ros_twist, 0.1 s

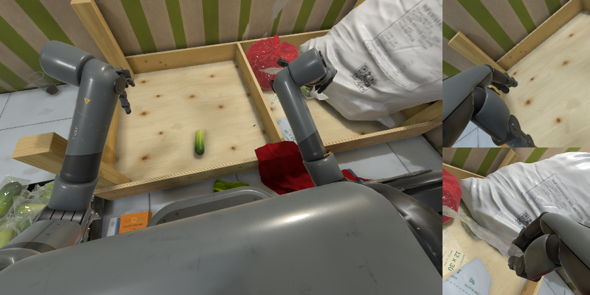R 507 -447 312, 8 -24 -97, 41 -87 26, 0, tips 17 42 121, 24 56 124, 6 56 124, -13 52 121. L 580 196 343, 0 0 -100, -100 0 0, 96, tips 17 13 122, 29 -106 123, 6 -107 125, -18 -107 121. Camera 112 -14 764, 45 -10 -89, -22 -97 0

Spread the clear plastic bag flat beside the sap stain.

right_twist: {linear: {x: 0.151, y: 0.187, z: -0.025}, angular: {x: -0.05, y: -0.03, z: 0.46}}
right_gripper: {position: 0.000}
right_thumb: {thumb_x: 0.000, thumb_y: 0.000, thumb_z: 0.000}
right_index: {index_x: 0.000, index_y: 0.000, index_z: 0.000}
right_middle: {middle_x: 0.000, middle_y: 0.000, middle_z: 0.000}
right_ring: {ring_x: 0.000, ring_y: 0.000, ring_z: 0.000}
left_twist: {linear: {x: 0.000, y: 0.000, z: 0.000}, angular: {x: 0.00, y: 0.00, z: 0.00}}
left_gripper: {position: 0.096}
left_thumb: {thumb_x: 0.000, thumb_y: 0.000, thumb_z: 0.000}
left_index: {index_x: 0.000, index_y: 0.000, index_z: 0.000}
left_middle: {middle_x: 0.000, middle_y: 0.000, middle_z: 0.000}
left_ring: {ring_x: 0.000, ring_y: 0.000, ring_z: 0.000}
